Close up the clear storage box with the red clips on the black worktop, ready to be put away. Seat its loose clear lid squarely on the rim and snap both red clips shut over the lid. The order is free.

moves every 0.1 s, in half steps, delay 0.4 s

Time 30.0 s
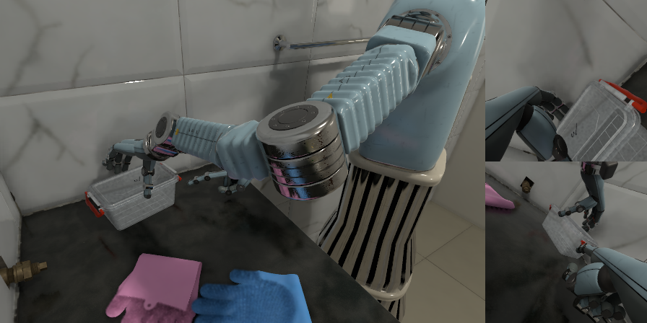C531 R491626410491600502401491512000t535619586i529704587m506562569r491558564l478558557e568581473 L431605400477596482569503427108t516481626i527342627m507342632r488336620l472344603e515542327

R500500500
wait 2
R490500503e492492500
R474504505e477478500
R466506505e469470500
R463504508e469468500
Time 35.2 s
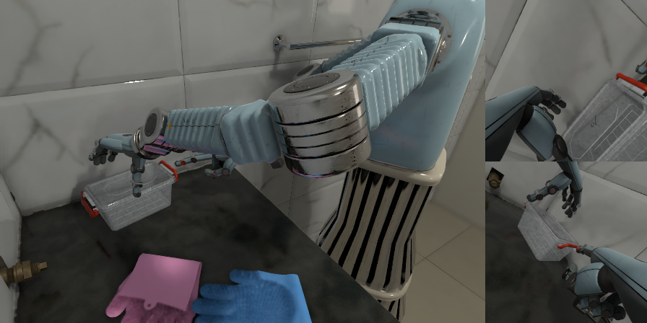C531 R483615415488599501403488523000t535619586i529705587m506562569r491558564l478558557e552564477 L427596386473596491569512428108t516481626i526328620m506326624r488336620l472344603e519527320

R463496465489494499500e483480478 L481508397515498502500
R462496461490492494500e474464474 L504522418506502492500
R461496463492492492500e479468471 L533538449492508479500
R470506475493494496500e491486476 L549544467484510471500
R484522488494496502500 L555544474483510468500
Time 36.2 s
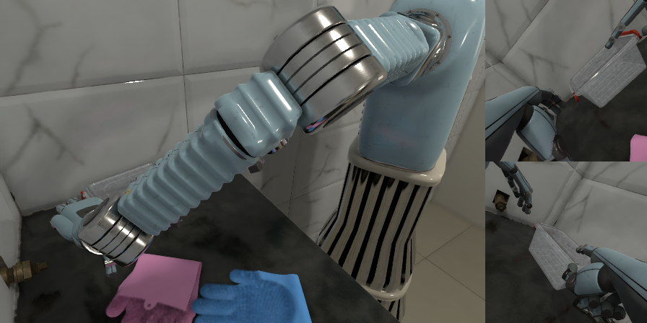C531 R468615401489599490402492520000t535619586i529705587m506562569r491558564l478558557e548558464 L433609346491600498566504425108t516481626i526328620m506326624r488336620l472344603e515518323

R502504501i501500500e498494501
Ri501500500
hold
hold
Ri500499501
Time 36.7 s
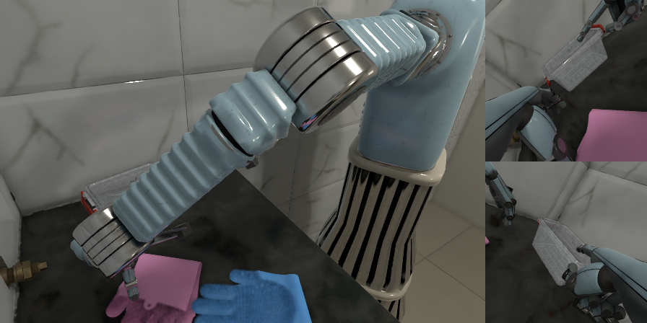C531 R469615401496599489402498520000t535619586i530706584m506562569r491558564l478558557e545554464 L442616342507599490561488422108t516481626i526328620m506326624r488336620l472344603e514518324

Ri499499502 Lt501499500i500499499
Ri498498504 L502498501t521485503i500493495m500496499r500499500
Ri497496507 Lt553454494i501487490m500485494r499490496l498498498
Ri497496508 Lt562425469i502476478m499472484r497479489l493491491
Ri498495508 L500500500t534410444i502481481m499466474r494469479l487484480
Lt491424443m499477479r494473478l486483477
Ri500498504 Lt476456465i501492488r496483482
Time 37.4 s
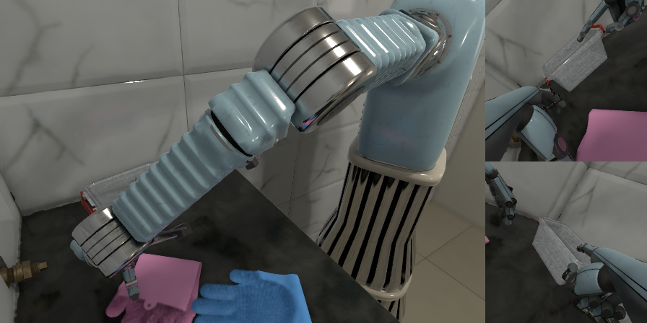C531 R469615401496599489402499520000t535619586i529706584m506562569r491558564l478558557e545554464 L442615342507599490561488422108t530472628i526323616m506323624r488335620l472344603e514518324

Ri501496505 Lt487486488i501494491m499497496l495495492
Ri502497505 Lt493498502i501501502m500512514r500501501
Ri503498503 Lt492505513i502515521m500567542r502538532l500511512
Ri502497505 Lt484510518i503523527m501630518r507608534l510561533
Ri500496506 Lt476514517i503525525m501629459r509635479l520605507
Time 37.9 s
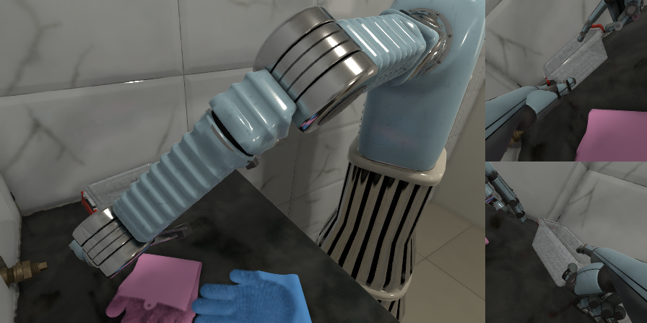C531 R469615401496599489402498520000t535619586i528705586m506562569r491558564l478558557e545554464 L442616342507599490561488422055t565364563i529298591m505286597r481297593l457328584e514518324

Ri499496507 Lt480512510i501517515m500576433r507596437l519596460
Ri497496507 Lt486505501i500510508r503535446l516549447
Ri496496507 Lt494504502i499508506l505510469
Ri496496507 Lt498501499m500500496r500500497l501500492
Ri496496507 Li494496496m500500498r500500498l500500498
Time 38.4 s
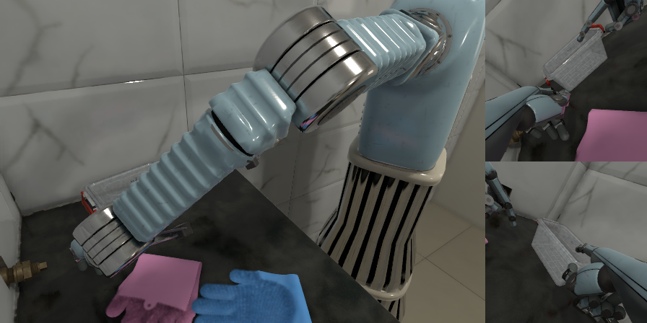C531 R469615401495599489402498520000t535619586i531704586m506562569r491558564l478558557e545554464 L442616342507599490561488422000t544376583i533323619m505431598r489429604l468419606e514518324

Ri497496507 Li494489493
Ri499496506 Li496490493
Ri501497505 Li499490492
Ri502498503 Li501492493
Ri503498503 Li501492492
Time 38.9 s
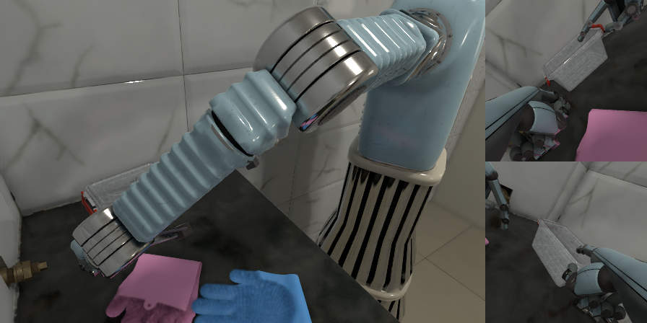C531 R469615401495599489402497520000t535619586i528704587m506562569r491558564l478558557e545554464 L442616342507599490561488422000t535380584i528329624m506437569r491442567l479443561e514518324

Ri503498503 Li501493493
Li501494493
Ri501497504 Li501494493
Ri499497505 Li500495494
Ri497496506 Li500495493
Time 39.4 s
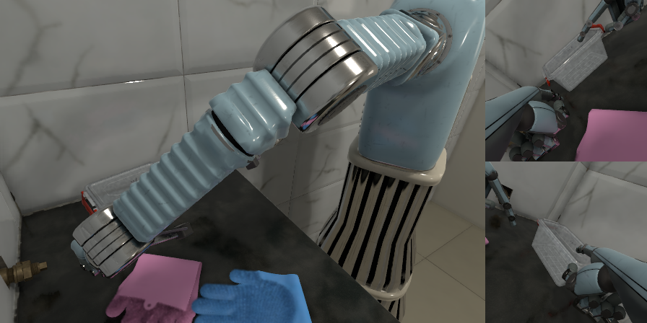C531 R469615401495599489402498520000t535619586i530705586m506562569r491558564l478558557e545554464 L442616342507599490561488422000t535380583i527313611m506438569r491443567l479443561e514518324

Ri495497507 Li500496494
Ri495497505 Li501496494
Ri496497506 L495504504498502499500i501495492
Ri498498504 L473520516498506499500i501495492
Ri500497504 L455534525500506500500i501495492
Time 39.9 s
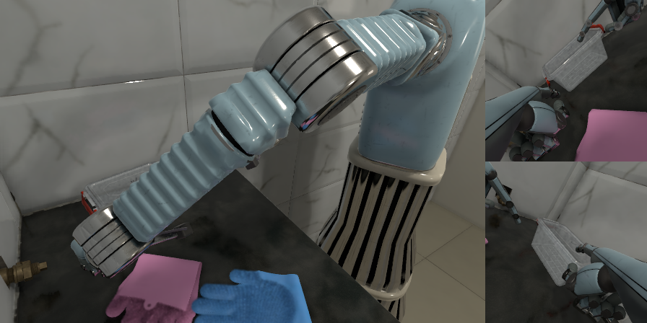C531 R469615401495599489402498520000t535619586i530704586m506562569r491558564l478558557e545554464 L442616342507599490561488422000t535380583i528304601m506438569r491443567l479443561e514518324

Ri502501498 L461530530500504500500
R501504502i504502495 L473516530i500498497
Ri505501496 L481508528
Ri504501497 L484506525
R500500500i501498503 L489498513
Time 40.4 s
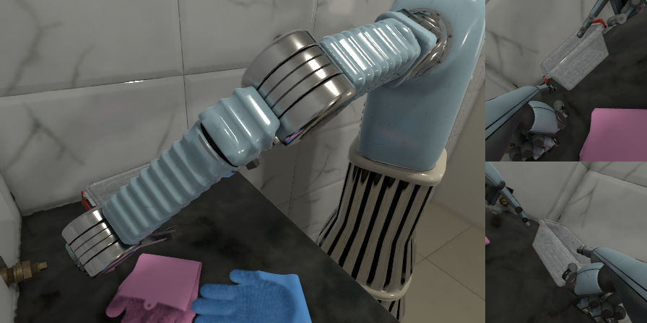C531 R469615401495599489402498520000t535619586i528705586m506562569r491558564l478558557e545554464 L435621345507599489558487420000t535380583i529297589m506438569r491443567l479443561e509528329

Ri498496508 L494488502
Ri496496508 L494486493
Ri493497506 L492488492i500500499
Ri492497506 L489490491i500499498
L489490491i500500499
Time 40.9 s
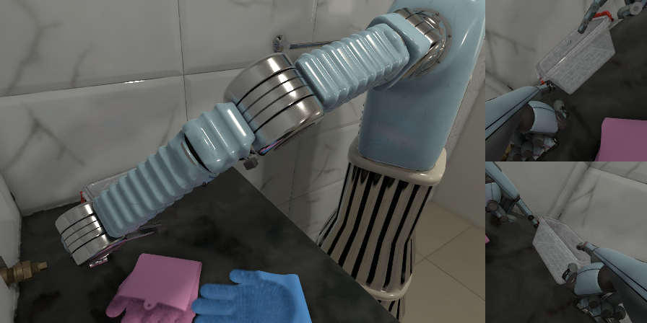C531 R469615401497599489402499520000t535619586i533706582m506562569r491558564l478558557e545554464 L430622351507599489558487420000t535380583i529295587m506438569r491443567l479443561e506530333

Ri497496507 L489488491
Ri501495508 L490486493
Ri505494509 L488482495
Ri508494509 L489480499i500500501
Ri508494509 L490480503i500501502
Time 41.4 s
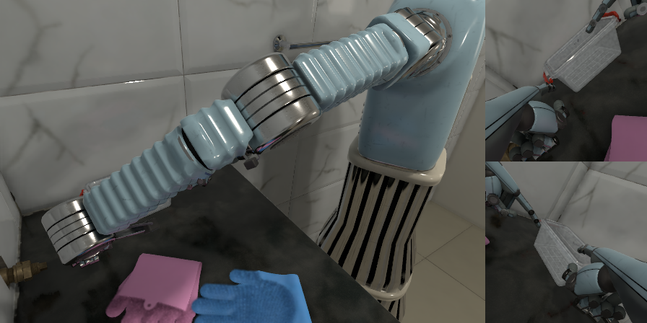C531 R469615401496599489402498520000t535619586i525705585m506562569r491558564l478558557e545554464 L428619348507599489558487420000t535380583i529296586m506438569r491443567l479443561e505531334

L491480507
Ri501496506 L494480510i500499500
Ri495498505 L499482513
Ri491499504 L502488514
Ri491499503 L501492512i500499498
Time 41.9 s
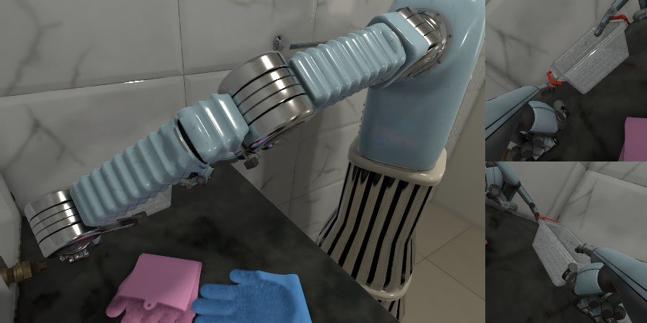C531 R469615401495599489402497520000t535619586i534703588m506562569r491558564l478558557e545554464 L425614348507599489558487420000t535380583i529297588m506438569r491443567l479443561e504530335

Ri491501498 L500496508i500498496
Ri495502495 Li501498495
R501504504i499502495 L501498502i500499498
Ri506502496 Li500501502
R501500502498502501500i509502496 Li500502504
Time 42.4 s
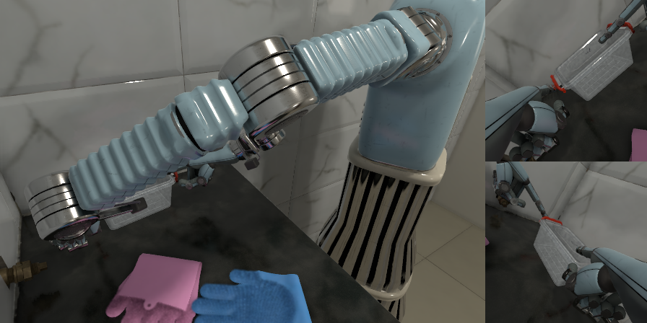C531 R469615401495599489402497520000t535619586i527705587m506562569r491558564l478558557e545554464 L425611351507599489558487420000t535380583i529295587m506438569r491443567l479443561e504526334

R498490499497504511500i509502496 Li500502503
R501482498498504521500i504501497
R520486511497506518500i499500500
R536492525498506509500i497500499
R542496532499506504500
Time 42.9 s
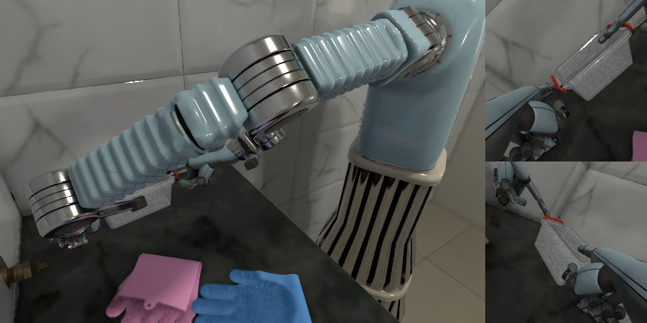C531 R469615401494599489402496521000t535619586i531708581m506562569r491558564l478558557e546555464 L424611351507599489558487420000t535380583i529295586m506438569r491443567l479443561e504526334

R541498534499506502500e507508540
R528506542497506503500e508506542
R515512546497506503500e513510538 L501498502
R511522532496504501500i500502495 L493498506
R508526514e517524508 L485498513
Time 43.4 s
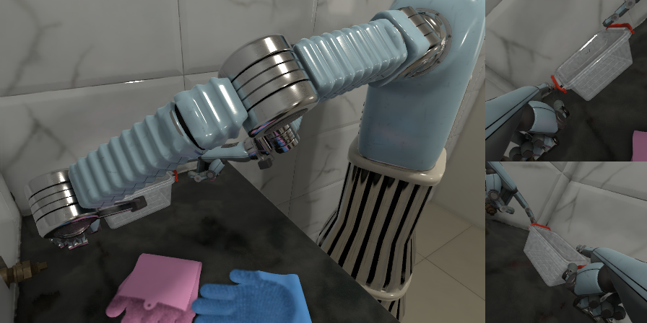C531 R475612406482597487405485526000t535619586i530706585m506562569r491558564l478558557e548559473 L425611351507599489558487420000t535380583i529296587m506438569r491443567l479443561e504526334

R502524501498500501500e518528497 L477500523
R495516497i500502495e512522492 L479500529
R493512496 L491500521
R494508493 L503500512
R494504493i500502495 L508500506
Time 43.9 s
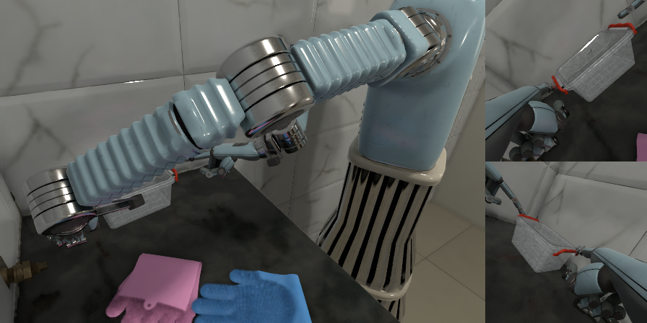C531 R479617413479597485406484530000t535619586i530705586m506562569r491558564l478558557e553564478 L422610353507599489558487420000t535380583i529296587m506438569r491443567l479443561e502528337

R494502493 L510502507
R492502494i502502495 L511502509i502500500
R492502492i505502495 L511502509i505500500
R491502490i508502496 L511504511i509500501
R493502490i509502496 L514504513i509500501
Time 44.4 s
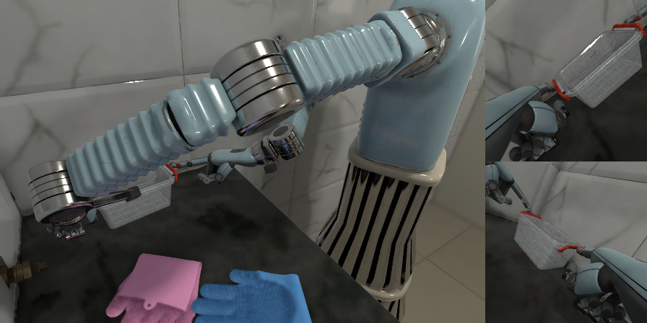C531 R477620412479597485406484530000t535619586i528705586m506562569r491558564l478558557e553565475 L421611357507599489559487420000t535380583i527296587m506438569r491443567l479443561e502527337

Ri509502496 Li509501501
R496498493i509502496 Li509498496
Ri509502496 Li509498496
Ri509501496 Li509498496
Li509498496
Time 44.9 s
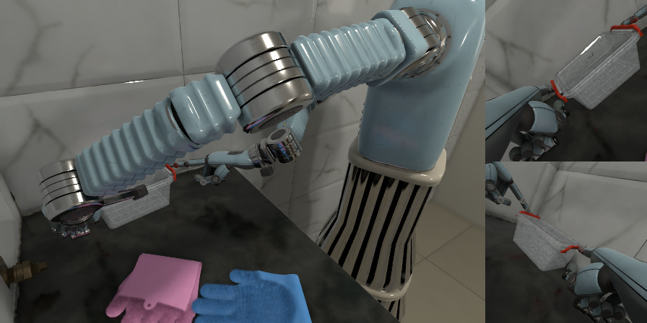C531 R475620411478596485407483533000t535619586i526707582m506562569r491558564l478558557e553566473 L422611358507599490561488422000t535380583i525295586m506438569r491443567l479443561e503524335

Ri508497505 Li509498496
R499500490i508494512 L512502513
R501504487i508494511 L515504517i509498496
R500504485i508494511 L517504516i509498496
R501508487i508493511 L517506516i509498496
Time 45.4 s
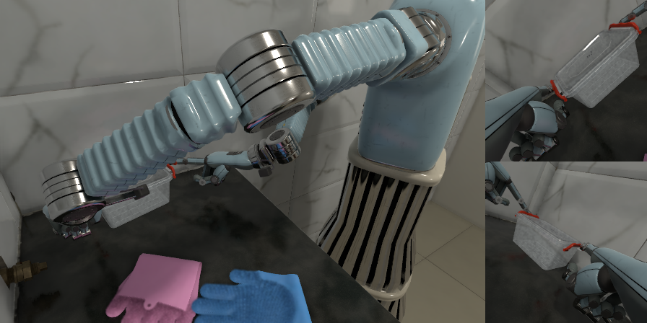C531 R475620411477596485407483533000t535619586i527710576m506562569r491558564l478558557e553566473 L423611358507599489561487422000t535380583i525294585m506438569r491443567l479443561e503524335

R500510485i508494511 L518508518i509498496
R500512485i508493511 L518508518i509498496
R502514485i508494511 L518508518i509498496
R500514485i508494511 L518508520i509499499
R500512485i508494511 L518506518i509500501
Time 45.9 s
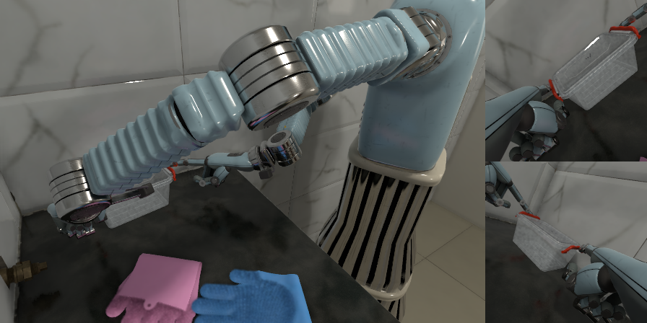C531 R475621410475596485408481534000t535619586i525707582m506562569r491558564l478558557e554567471 L424612359507599490562487423000t535380583i521291579m506438569r491443567l479443561e504523334

Ri508494511 Li508502506
Ri508494511 Li508504511
Li508505512
Li508505512
Li508503508
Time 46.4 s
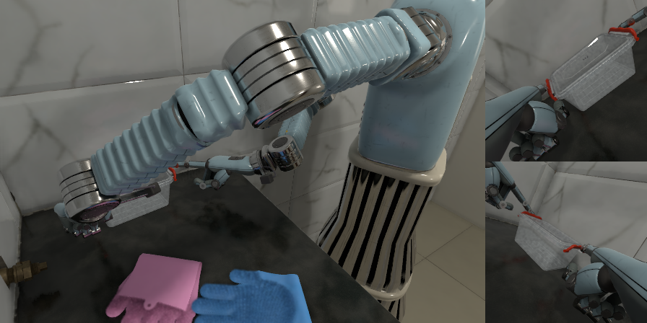C531 R475622409473595485408480535000t535619586i522708579m506562569r491558564l478558557e554568469 L426612361507599490563488423000t535380583i514290574m506438569r491443567l479443561e505522333

R497508490 L515510510
L518512512i509499500
R495508489 L520514513i509497496
R495508489501490489500i508494512 L523514514i509497496
R495508489i508494512 L523512516i509497497
